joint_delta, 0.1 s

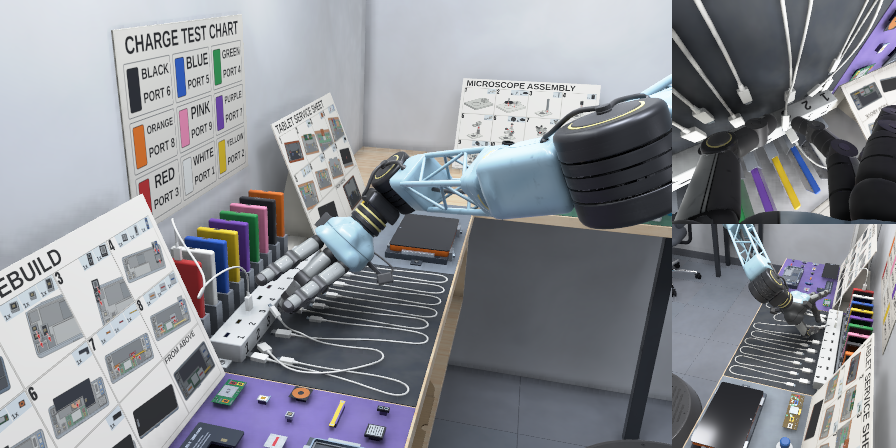R joints -53 98 -67 114 -25 -78 32, 786 70 49, 65 30 -70, 15 85 51, 18, tips 0 -22 176, 30 123 159, 0 20 178, -30 122 159. Torso joints 601. Base. Camera 640 1054 574, 7 -93 -36, -100 -8 1

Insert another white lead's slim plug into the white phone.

R476501461477402559543501t500499500i500503498m500500499r500503497 B500500500
